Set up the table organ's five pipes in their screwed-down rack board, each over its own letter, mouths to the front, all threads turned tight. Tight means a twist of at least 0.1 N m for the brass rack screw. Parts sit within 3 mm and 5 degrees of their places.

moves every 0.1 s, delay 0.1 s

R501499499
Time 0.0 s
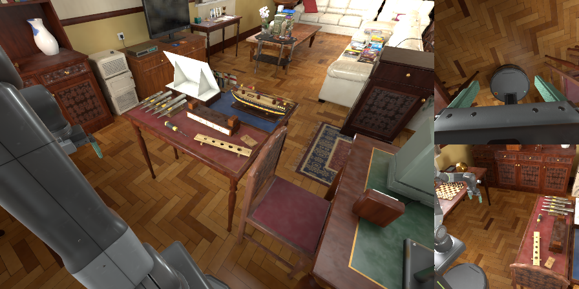C543 R390624358500600500575500566110e438515296 E459543

E510500
E535500
E568500
E598500
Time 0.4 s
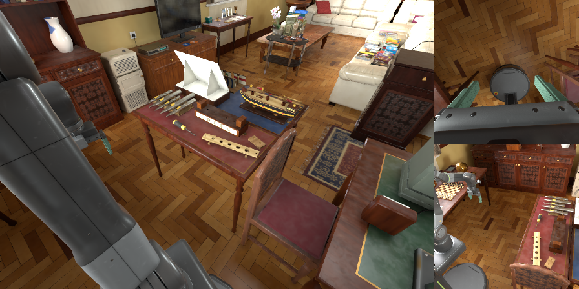C543 R407624371500600500583500556110e447515303 E466543

E615500
E614500
E595500
E562500
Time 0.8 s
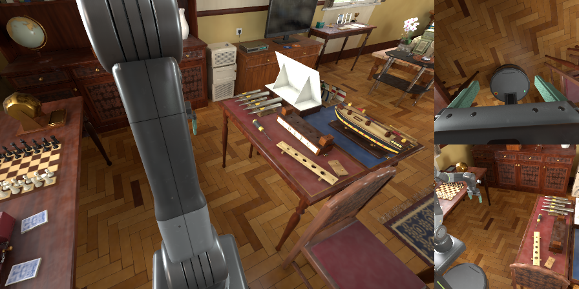C543 R483624399500600500599500511110e487515321 E494543

hold
hold
hold
hold
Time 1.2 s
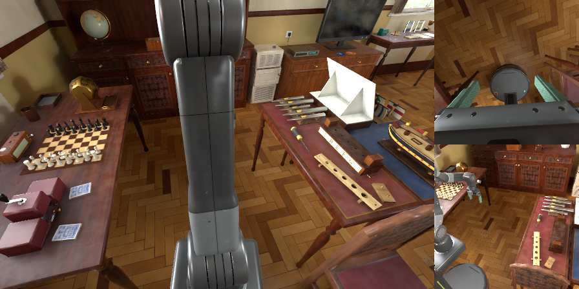C543 R502624400500600500600500500110e497515322 E500543

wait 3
B504500500
B512499500
R500501501 B522497500
B532496500
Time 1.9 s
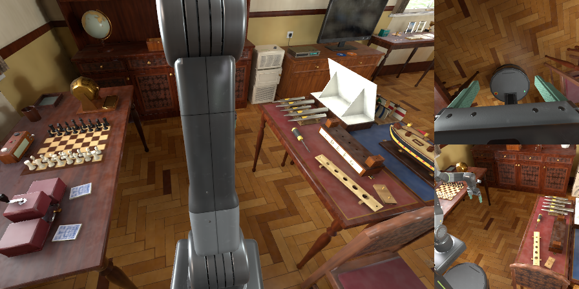C543 R502624400500600500600500500110e497515325 E500543

B541495500
B549494500
B555494500
B560493499
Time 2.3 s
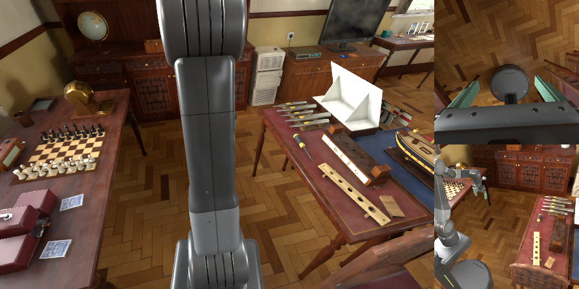C543 R502624400500600500600500500110e497515326 E500543

B563493499
B565493500
B565492500
B564492500
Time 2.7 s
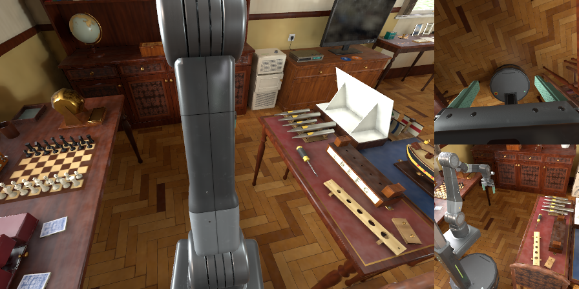C543 R502625400500600500600500500110e497515326 E500543

B562493500
B558494500
B552494499
B545495499
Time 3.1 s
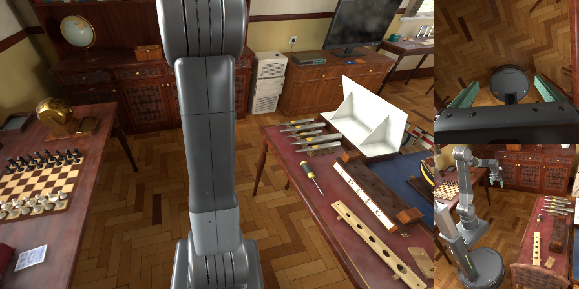C543 R502625400500600500600500500110e497515324 E500543

B537496500
B527497500
B518497500
B508499500
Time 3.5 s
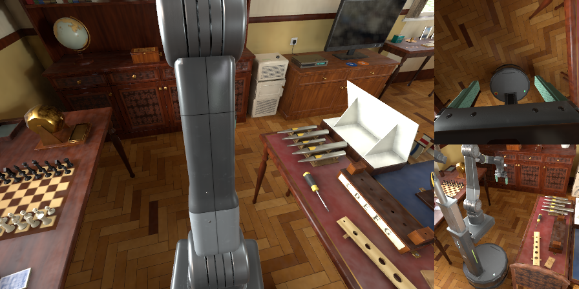C543 R502625399500600500600500500110e497515322 E500543

B503501497
B502503491
B505504483
B509506475
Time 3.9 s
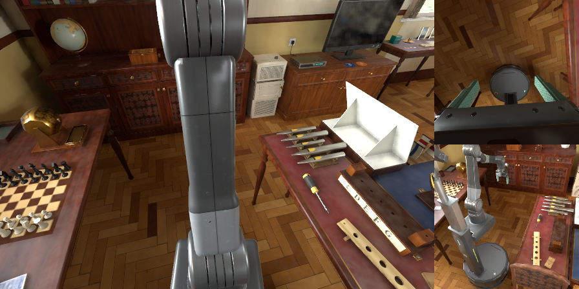C543 R502624400500600500600500500110e497515323 E500543

B512508467
B514509460
B516511453
B519512447
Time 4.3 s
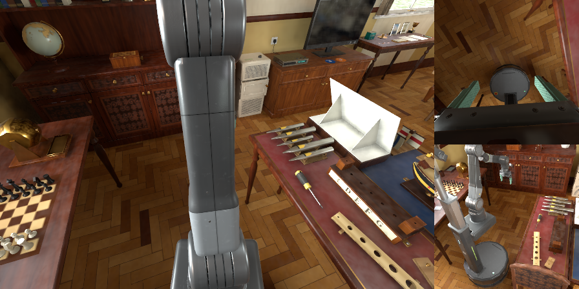C543 R502625400500600500600500500110e497515324 E500543

B521514441
B523515436
B524516431
B525516427
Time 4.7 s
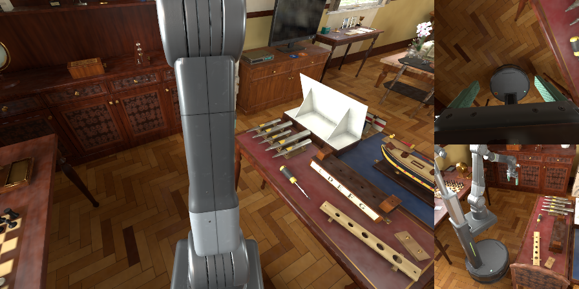C543 R502625400500600500600500500110e497515324 E500543

B527517424
B528517422
B528518420
B529518419
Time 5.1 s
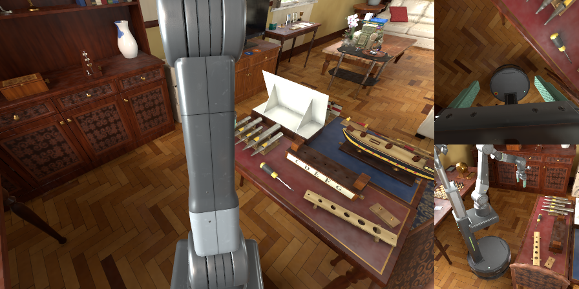C543 R502625400500600500600500500110e498515324 E500543

B529518419
B529518420
B528518421
B527517423
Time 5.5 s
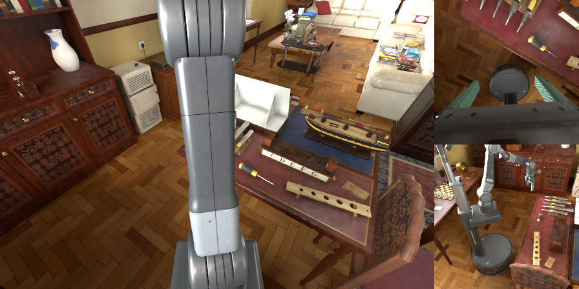C543 R502625400500600500600500500110e497515324 E500543

B526516426
R501499499 B525516429
B523515433
B521514439
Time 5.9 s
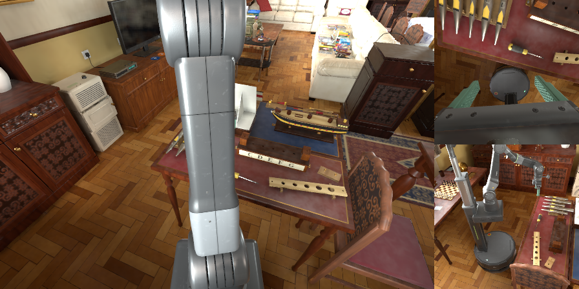C543 R502625400500600500600500500110e497515323 E500543

B520513445
B518512450
B515510457
B512509464
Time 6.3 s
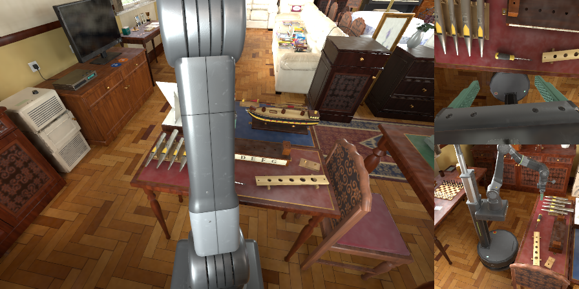C543 R502625400500600500600500500110e497515323 E500543

B510507471
B507505479
B504503487
B502501494
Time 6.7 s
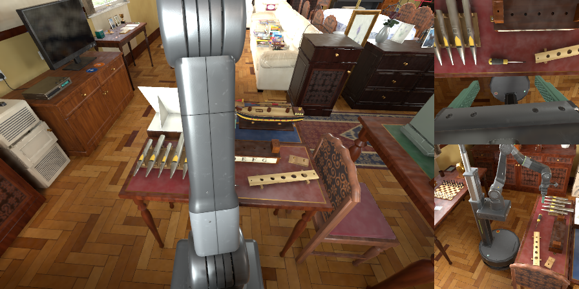C543 R502625400500600500600500500110e497515322 E500543

hold
hold
hold
R506502499500503500473
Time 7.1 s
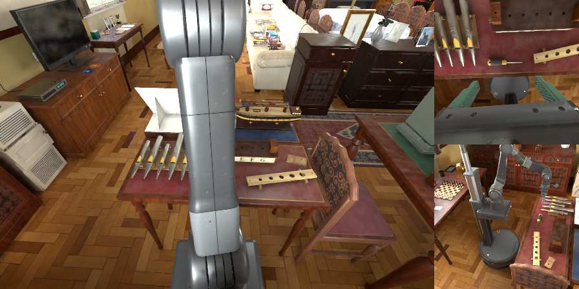C543 R502624400500600500600500500110e497515322 E500543

R514506499500507500500
R525513499500512500500
R535518499500517500500
R545523499500521500500
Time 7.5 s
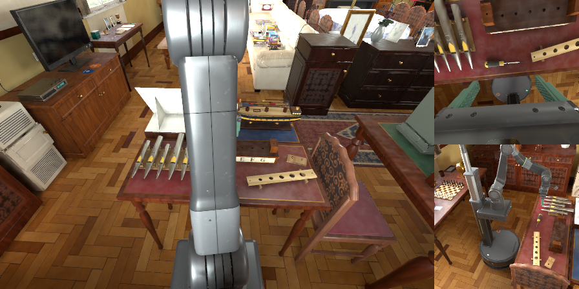C543 R510629400500600500599500486102e500517326 E500543

R551525499501524500500
R553527499501525500500
R553527499500526499500
R553527499500526499500
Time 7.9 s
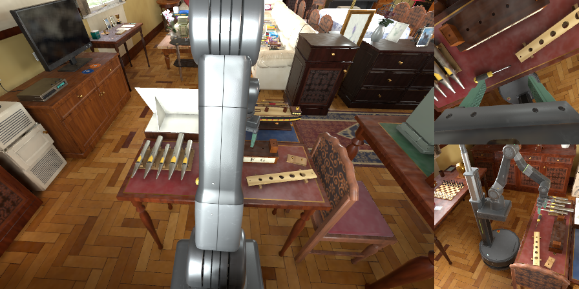C543 R532641400499600500587501451083e509521336 E500543

R552527499500525499500
R550528499500525499500
R548529499500524499500
R543531499500523499500
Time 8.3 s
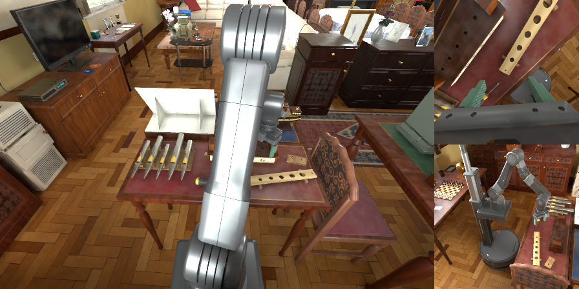C543 R555653400499600500562500421083e522529346 E500543

R538533499501521499500
R533535499501520499500
R529536500500519500500
R525533500500516500500
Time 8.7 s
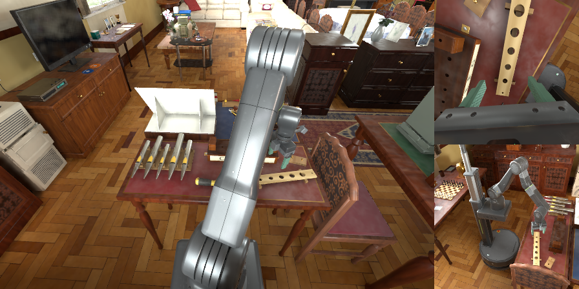C543 R571669400500600500533500406083e534540356 E500543

R521528499500513499500
R515519499501510499500
R509511499501506499500
R504504499
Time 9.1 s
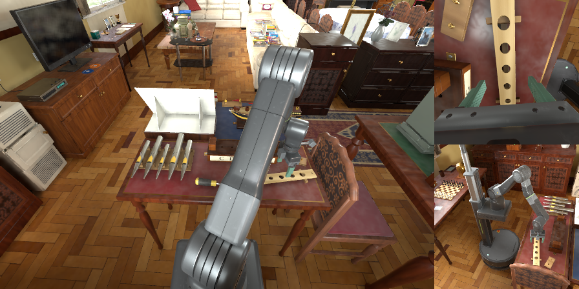C543 R580680400500600500515500401083e541548360 E500543

R500500499500501500500
R499499499
hold
hold
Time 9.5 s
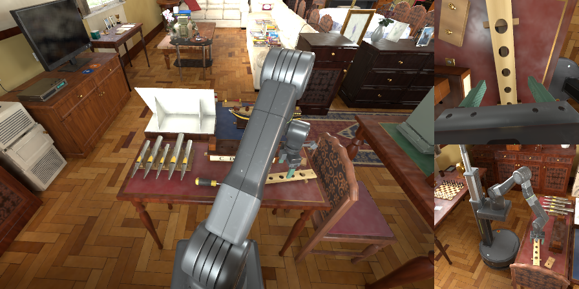C543 R581681400500600500514500401083e541548360 E500543

hold
hold
R498498499
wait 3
R499505499
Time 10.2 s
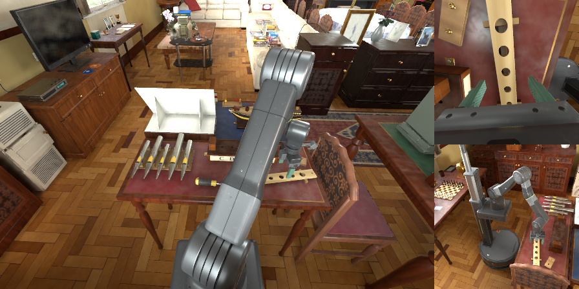C543 R580680400500600500514500401083e541548360 E500543

R499512499
R499521500
R499528500
R499529500
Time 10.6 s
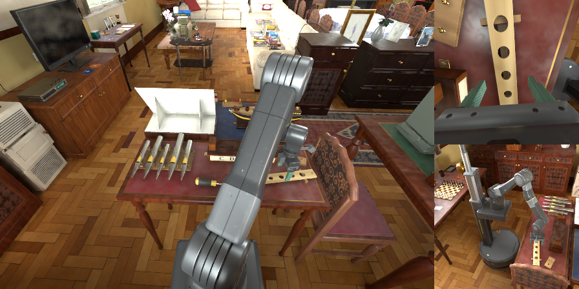C543 R580690400500600500514500401083e543554364 E500543

R499524500
R499515500
R500508499
R500503499
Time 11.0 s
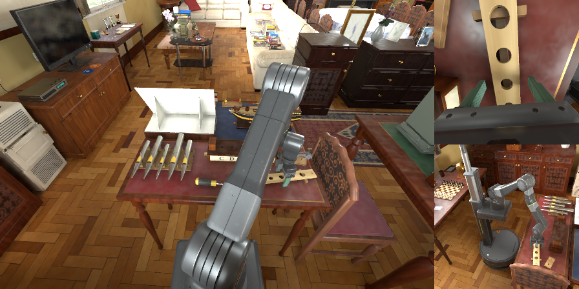C543 R580698400500600500514500401083e545559368 E500543

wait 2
R499499499500500500460
R499499499500500500460
R499499499500500500460
hold
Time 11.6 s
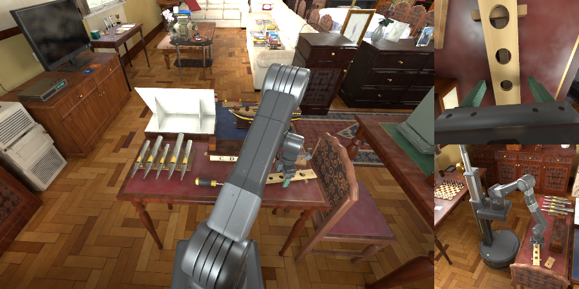C543 R580698400500600500514500401069e545560368 E500543

R499499499500500499460
R499499499500500499460
R499499499500500500490
R500499500500500500490
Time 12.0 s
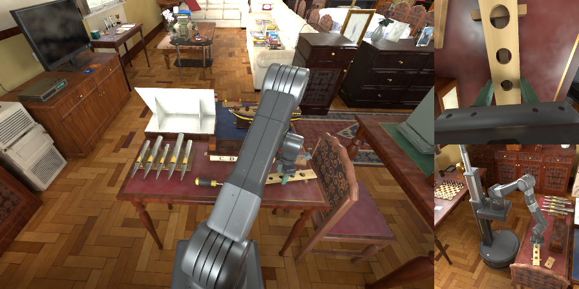C543 R580698400500600500514500401049e545560368 E500543

R500499500501500500490
R499499499
hold
hold
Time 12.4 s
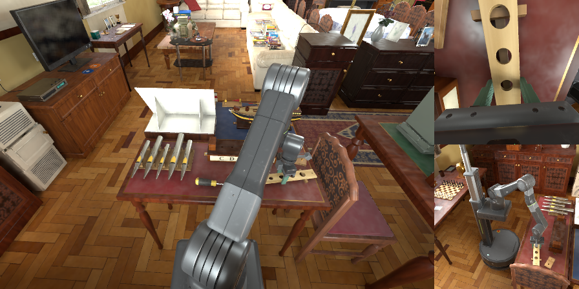C543 R580698400500600500514500401049e545560368 E500543

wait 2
R499494499
R499486499
R499475499
R499465500499499500500
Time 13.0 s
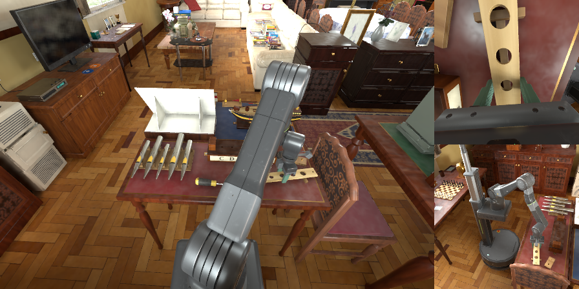C543 R580692400500600501514501401049e543555365 E500543

R498457500499498500500
R495455501500496500500
R490460505500490500500
R484468509500484500500
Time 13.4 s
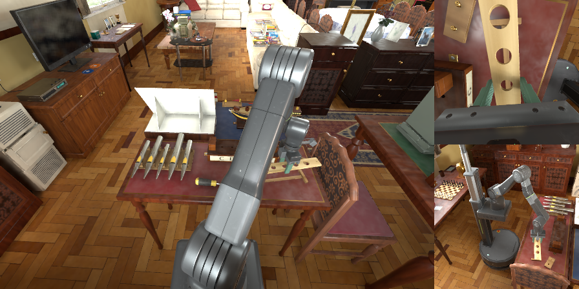C543 R578674401500600500522500403049e538544358 E500543

R477478513500478500500
R472485516500472500500
R469488518500469500500
R468489518500469500500
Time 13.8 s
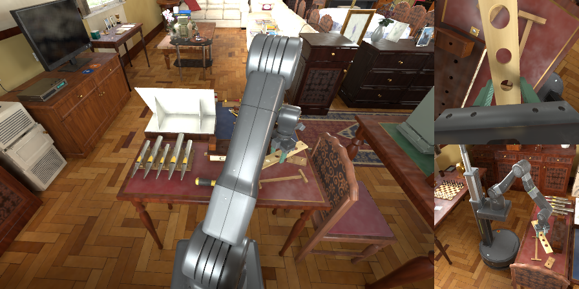C543 R567666408500600500559500419049e529540357 E500543

R468490517500469500500
R469490517500468500500
R469490518500468500500
R469490518500469501500
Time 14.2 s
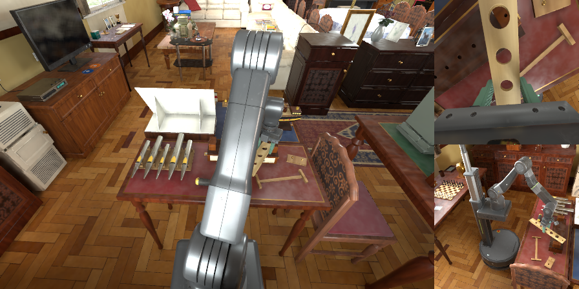C543 R553662416501600500590499457049e521538359 E500543

R473491515500473501500
R478493512501478500500
R484495509501484500500
R490496505500490500500
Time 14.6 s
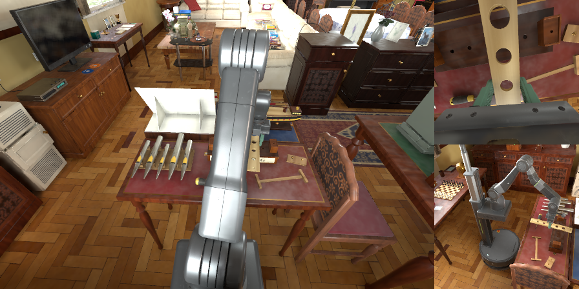C543 R543659422500600500600500491049e515538359 E500543

R495498502
R498499500500499500500
hold
hold
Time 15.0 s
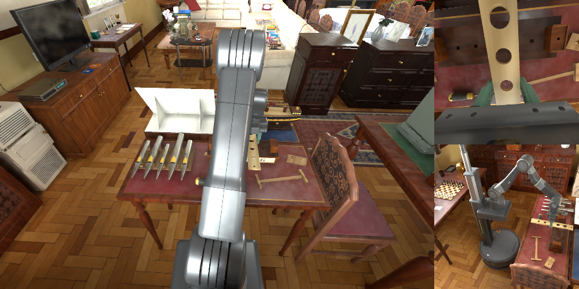C543 R542659423500600500600500495049e514538360 E500543

hold
hold
R501499498
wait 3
R499501502501493500500
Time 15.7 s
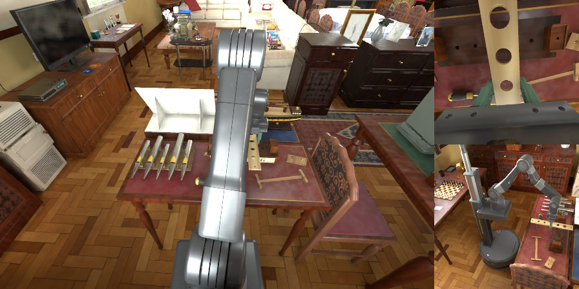C543 R542659423500600500600500495049e515538360 E500543

R497502506501485499500
R496504510501477499500
R495505512502470499500
R495506513503467499500
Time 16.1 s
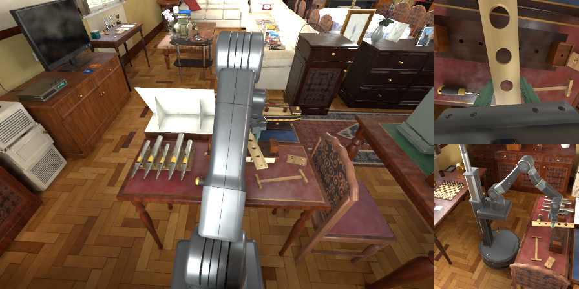C543 R541661427501600502596499529049e514540362 E500543

R494506513503467498500
R494505513502467498500
R494505513502467498500
R495506513503467499500
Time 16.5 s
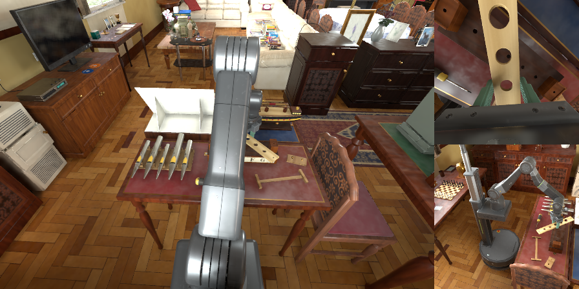C543 R538664433501600506569495572049e512543365 E500543

R495506513503467499500
R494505513502467498500
R494506512502468498500
R495508511503473499500
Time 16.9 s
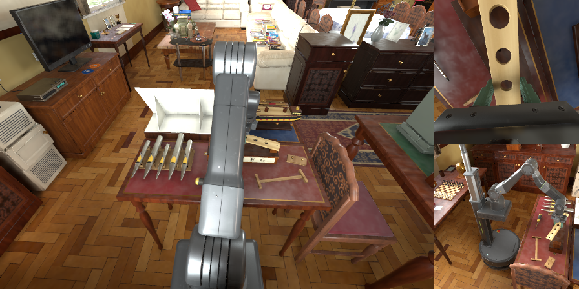C543 R536667439500600509525491596049e512547369 E500543

R496509508503480500500
R498511503503489500500
R500512500503496500500
R500509499
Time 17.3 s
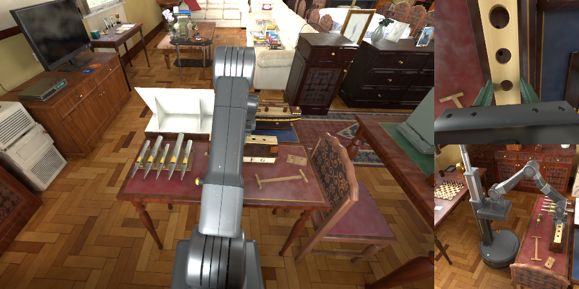C543 R535672442497599513505487599049e512550371 E500543

R500506499
R501503499
R502502499
R502502499501500499500
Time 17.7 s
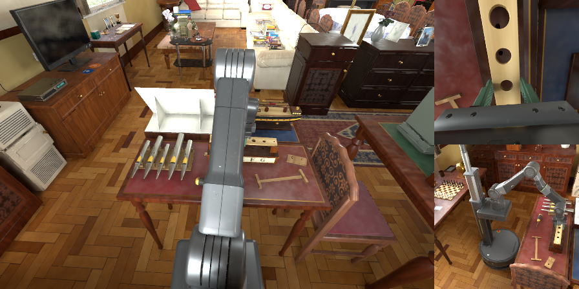C543 R536674442498599514505486599049e513551372 E500543

R501502499501500498500
R501502498500500498500
R501501497
R500500496499500500500
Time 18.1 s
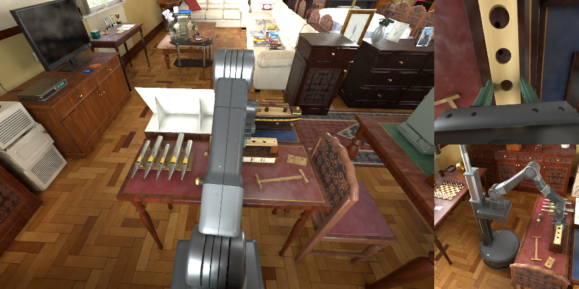C543 R536676441500599514505486599049e512551372 E500543

R500500496497501500500
R500501497494500500500
R500501497492500500500
R500501497493500500500
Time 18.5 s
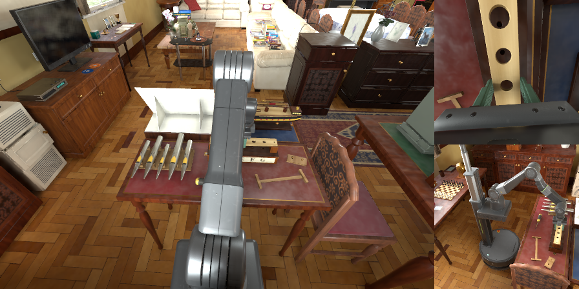C543 R536676441500600507505493600049e512554374 E500543

R500501498494500500500
R500501498496500500500
R500501499498500500500
hold
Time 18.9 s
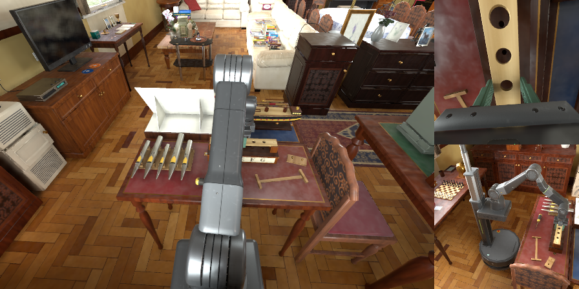C543 R536676441500600500505500600049e512556375 E500543

hold
R500501499500500500517
hold
hold
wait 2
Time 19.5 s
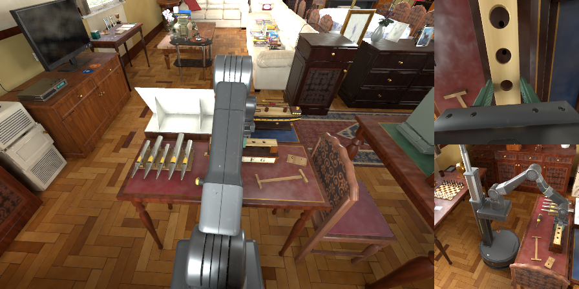C543 R536677441500600500505500600063e512556376 E500543

hold
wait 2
R500494499
R502489499500500500461
R505482498500502500500
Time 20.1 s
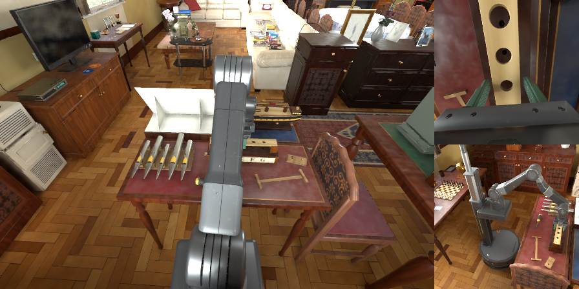C543 R536675441500600500505500600066e512555375 E500543

R508477498500506500500
R515476497500515500500
R522480496500525500500
R529487496500536500500
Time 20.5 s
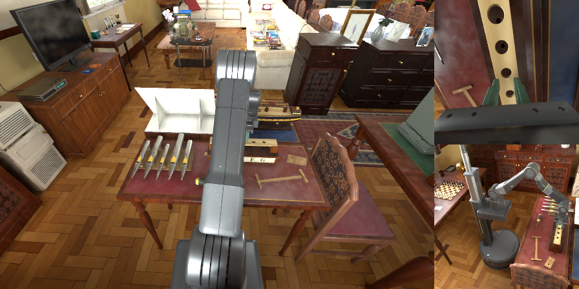C543 R541666440500600500522500598027e516551371 E500543

R533494495500545500500
R536498494499550500500
R537499494499551500500
R537500495500551499500
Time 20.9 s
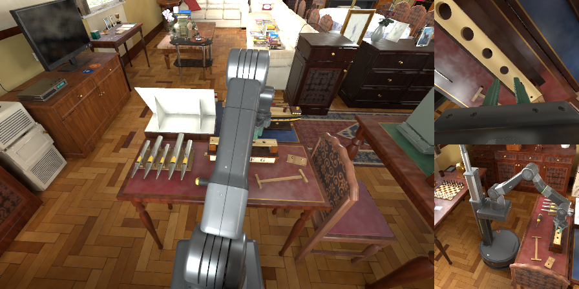C543 R556664438499600500580501560027e524552370 E500543

R536499495500552499500
R536499494500552500500
R537499494500552500500
R537499494500552500500
